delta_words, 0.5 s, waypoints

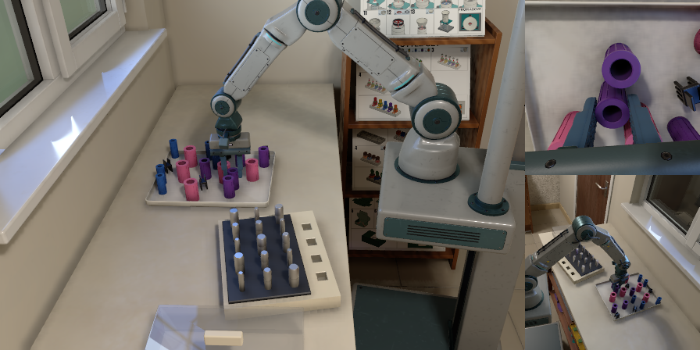R -122 788 1273, 0 100 0, -100 0 0, 31. Base. Camera 841, -2 53 85, 100 5 0

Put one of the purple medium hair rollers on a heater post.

R right 2 up 85 near 8 tipaway 0 close 6 B500500500
